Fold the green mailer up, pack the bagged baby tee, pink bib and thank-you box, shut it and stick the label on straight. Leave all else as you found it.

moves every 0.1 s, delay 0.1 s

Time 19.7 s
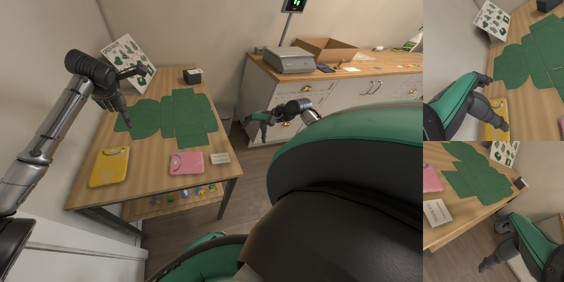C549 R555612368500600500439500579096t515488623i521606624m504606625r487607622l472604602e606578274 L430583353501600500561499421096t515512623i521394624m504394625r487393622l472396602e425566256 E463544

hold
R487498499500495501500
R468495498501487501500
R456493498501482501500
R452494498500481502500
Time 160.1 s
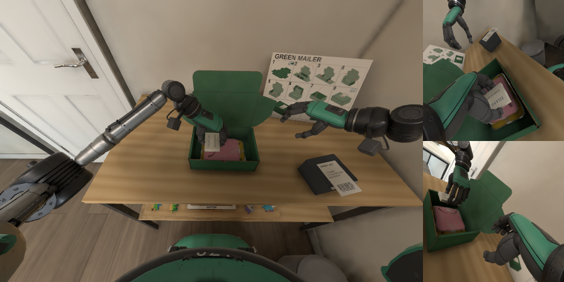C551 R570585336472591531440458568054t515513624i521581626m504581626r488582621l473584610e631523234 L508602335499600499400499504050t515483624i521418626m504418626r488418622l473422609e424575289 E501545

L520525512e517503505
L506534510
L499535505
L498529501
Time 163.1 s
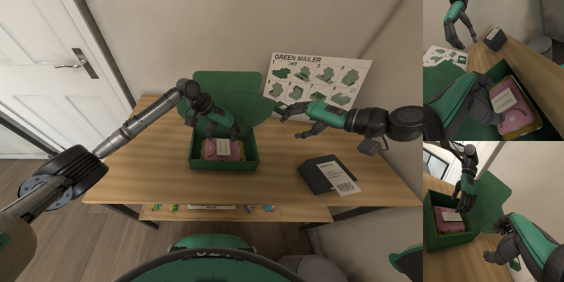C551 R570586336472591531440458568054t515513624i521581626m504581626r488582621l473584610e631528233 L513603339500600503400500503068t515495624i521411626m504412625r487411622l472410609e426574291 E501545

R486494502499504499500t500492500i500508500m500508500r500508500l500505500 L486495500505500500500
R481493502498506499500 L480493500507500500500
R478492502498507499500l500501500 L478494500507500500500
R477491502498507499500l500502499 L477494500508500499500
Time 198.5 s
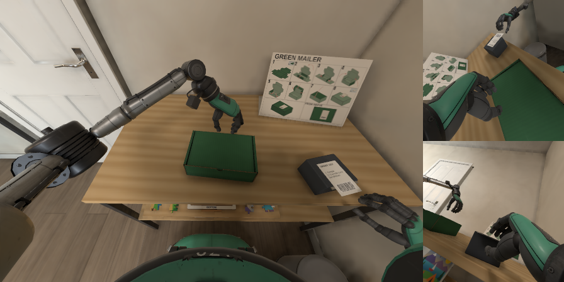C551 R614614283445538575491409540031t515524625i521570626m504569626r488570622l473572609e581593195 L516594342500600500401500512034t515478625i521429625m504428625r488427621l473425609e428563298 E501545

R499496517t500506499i499497499m500498499r500495500
R498496523t500503500i500496500m500496500r500498500l500498500
R497498523t500503500i500498500m500499500r500499500l500499500
R496499516t500499500i500501500
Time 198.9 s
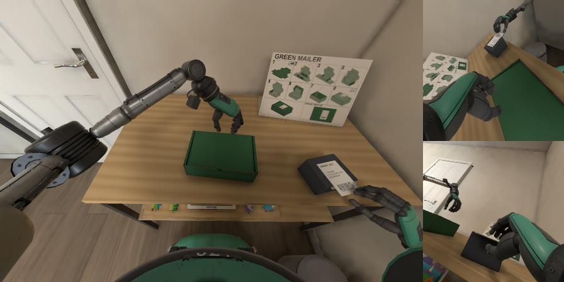C551 R613613291445538574491409540023t515528624i521566625m504566625r488566622l473568609e582595199 L516594342500600500401500512034t515478625i521429625m504428625r488427621l473425609e428563298 E501545

R498500507t500501500i500499500m500499500
Rt500506498i500496499m500497499
Rt500502500i500497500m500497500r500498500l500499500
Rt500503500i500496500m500495500r500495500l500495500
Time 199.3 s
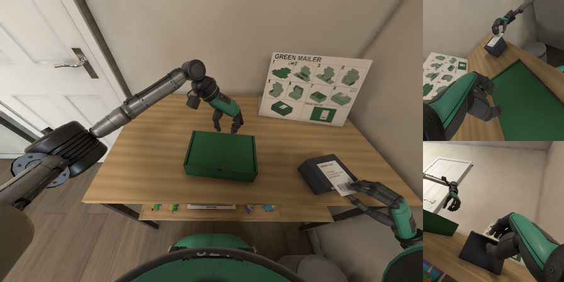C551 R613613293445538574491409540017t515532623i521564625m504564625r488565622l473567609e582595200 L516594342500600500401500512034t515478625i521429625m504428625r488427621l473425609e428563298 E501545

Rt500501501r500495500
Rt500503500i500496500m500495500r500495500l500495500
Rt500503500i500496500m500495500r500495500l500495500
Rt500504500i500496500m500495500r500500499l500495500
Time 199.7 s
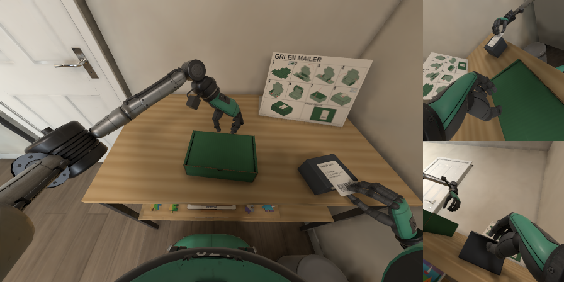C551 R613612293445538575491409539011t515534624i521559625m504559626r488560622l473560609e582595200 L516594342500600500401500512034t515478625i521429625m504428625r488427621l473425609e428563298 E501545

Ri500495500m500500499r500501499l500495500
Rt500504500i500495500m500501499l500495500
Rt500504500i500495500
Rt500504500i500500499
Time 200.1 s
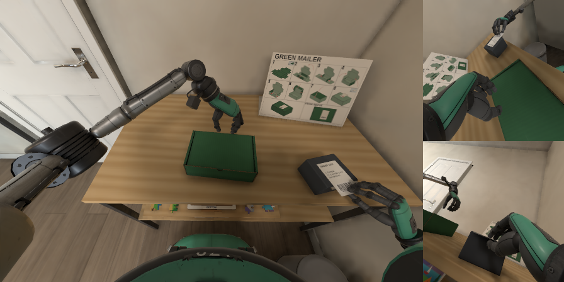C551 R613612293445538575491409539004t515538624i521556626m504560625r488561621l473554609e582595200 L516594342500600500401500512034t515478625i521429625m504428625r488427621l473425609e428563298 E501545

Rt500504500i500500499l500499500
Rt500501500i500496499
Rt500504499i499493499m500499500
Rt501507497i499491498m500497499
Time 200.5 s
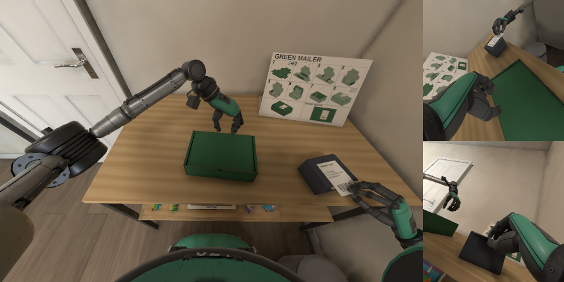C551 R613612293445538575491409539001t515541624i521555626m504560625r487561621l473553609e582595200 L516594342500600500401500512034t515478625i521429625m504428625r488427621l473425609e428563298 E501545

Rt501510496i499491497r500499500
hold
Rt501510496
R500500500r500499500
R500493498
R501484495e502494490
R502472493i499491496m500498499r500499500l500499500
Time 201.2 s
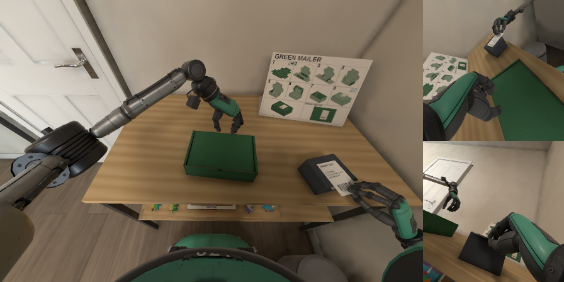C551 R613611292445537574491409540000t515543623i521554626m504558625r487559621l473553609e582594198 L516594341500600500401500512034t515478625i521429625m504428625r488427621l473425609e428563297 E501545

R502462492t501505498i499493497 L500499499
R495461497500501500500i500494498
R486467505500504500500
R473478515500508500500t501506498i500493498e476500488
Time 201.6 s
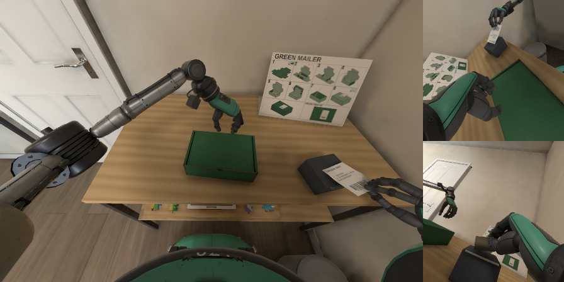C551 R612596291446538575491409540000t515543623i521553625m504558624r488559621l473552609e579592192 L516593342500600500401500512034t515478625i521429625m504428625r488427621l473425609e428563298 E501545

R462490522500511500500t501508497r500499500e465502490
R456497526500512501500i499493497m500497499e459504494
R454498528501512500500e461502495
R454498528501511500500r500499500e473496490
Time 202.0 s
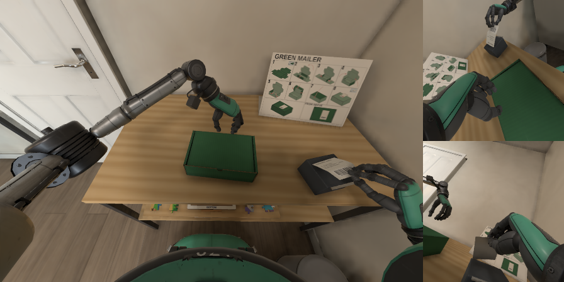C551 R596592301458538582498409541000t515543623i521553626m504557624r488558621l473552609e564593188 L516594342500600500401500512034t515478625i521429625m504428625r488427621l473425609e428563298 E501545

R454498527500510500500e486491487
R453500525500509500500e495490488
R452501523500507500500e496495494
R452502522500504500500e494501501
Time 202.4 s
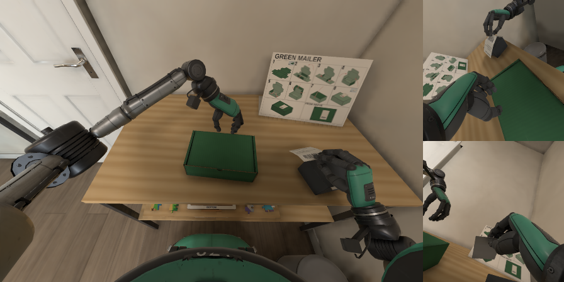C551 R576591312470538588504409540000t515543623i521553625m504557624r488557621l473552609e560589184 L516594342500600500401500512034t515478625i521429625m504428625r488427621l473425609e428563298 E501545

R451502522500502500500e494505505
R450501521500501500500e498506508
R450503520e495508511
R450503519e493510514
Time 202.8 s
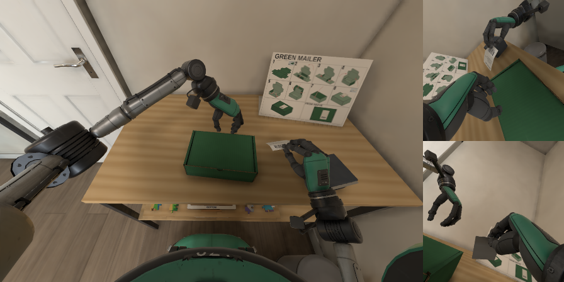C551 R555591321474537589506409540000t515543623i521553625m504557624r488557621l473552609e557592187 L516594341500600500401500512034t515478625i521429625m504428625r488427621l473425609e428563298 E501545

R450503519e493511516
R463502514e496509512
R483501506
Rt502507498r500499500
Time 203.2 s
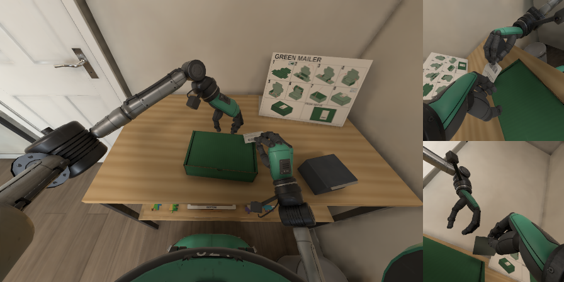C551 R539592327474538589506409540000t515543623i521553625m504557624r488557621l473552609e555595192 L516594341500600500401500512034t515478625i521429625m504428625r488427621l473425609e428563298 E501545

Rt501504499i499494498m501498499
hold
B500505501
Ri500495498 B500517501
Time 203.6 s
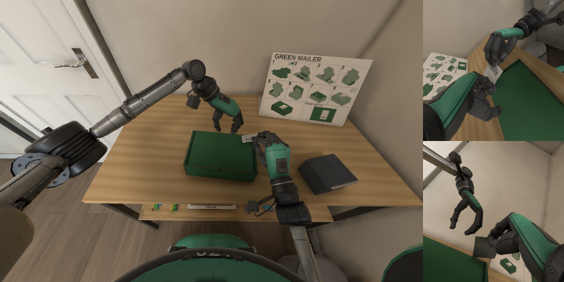C551 R538592327473538589505409540000t515543623i521553626m504557624r488556621l473552609e554595192 L516594342500600500401500512034t515478625i521429625m504428625r488427621l473425609e427563298 E501545

B499530500
R494499500 B499539500
B499541500
B499535500
